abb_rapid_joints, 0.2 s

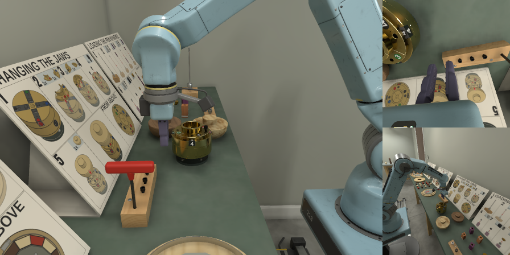R joints 27 25 30 102 -33 67 -9, 539 -39 100, -1 0 -100, 1 100 0, 17. Torso joints 434. Camera 493 474 350, -2 -92 -40, -100 3 -1
MoveAbsJ [27.1,25.4,30.5,101.7,-33.3,67.2,-8.7], vmax, fine, tool0;
g_MoveTo 17.3;
Set_torso [433.9];

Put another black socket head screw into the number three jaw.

MoveAbsJ [22.5,29.9,29.3,99.0,-34.8,65.1,-3.8], vmax, fine, tool0;
